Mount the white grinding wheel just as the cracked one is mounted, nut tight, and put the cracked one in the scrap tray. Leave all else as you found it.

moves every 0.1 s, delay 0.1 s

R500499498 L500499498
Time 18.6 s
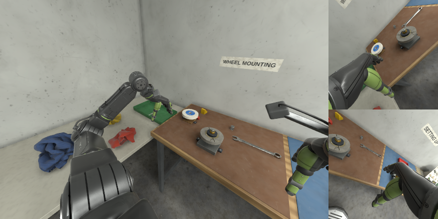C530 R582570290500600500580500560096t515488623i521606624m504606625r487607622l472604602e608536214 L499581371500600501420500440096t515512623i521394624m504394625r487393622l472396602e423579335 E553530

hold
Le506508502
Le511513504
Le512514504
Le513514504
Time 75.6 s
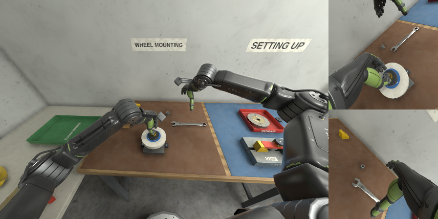C540 R533594375500600500486500599096t515471613i521622613m504624614r488624610l471618591e600552309 L484607337510599497476500403025t519475625i521435625m504434626r487433622l472431609e413591283 E485540

L524499476500496500500
L549499486500496501500
L552499498500498500500
L519500511500498500500
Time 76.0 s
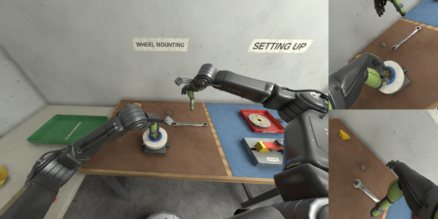C540 R534594375500600500486500599096t515471613i521622613m504624614r488624610l471618591e602553308 L494607332510599498482500402025t515472624i521433625m503431626r487433622l472431609e418592283 E485540

L477499518500496500500
L451499509500496499500
L451499493500496499500
L483500483
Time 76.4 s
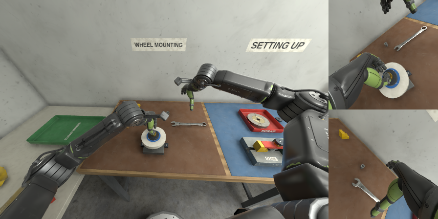C540 R533594375500600500486500599096t515471613i521622613m504624614r488624610l471618591e600552309 L483607337510599499488500401025t518474625i521434625m504434626r487433622l472431609e415592284 E485540

L527500479e516499509
L550499491e530488521
L551499503e533484522
L518499512e511490509
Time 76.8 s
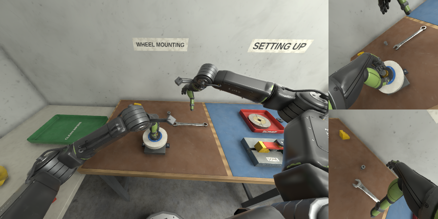C540 R534594375500600500486500599096t515471613i521622613m504624614r488624610l471618591e602553309 L494607332510599499490500401026t515472624i521433625m503431626r487433622l472431609e418591284 E485540

L476499517e483496495
L450499507e464500484
L452500491
L484500483
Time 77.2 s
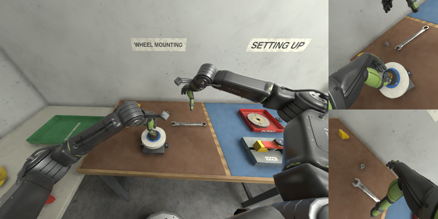C540 R533594375500600500486500599096t515471613i521622613m504624614r488624610l471618591e601552309 L481607336510599499489500401024t516473624i521434625m504434626r487433622l472431609e409589282 E485540

L527500480
L551499491
L551499503
L518499512
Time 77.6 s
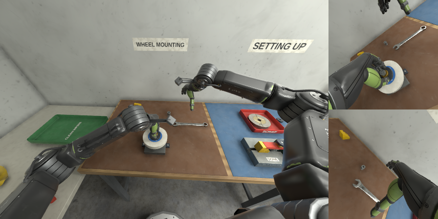C540 R534594375500600500486500599096t515471613i521622613m504624614r488624610l471618591e602553308 L496608333510599498489499401024t514472624i521434625m504433626r487432622l472431609e421589286 E485540

L476499517
L450499507e463498484
L451500492
L484500484
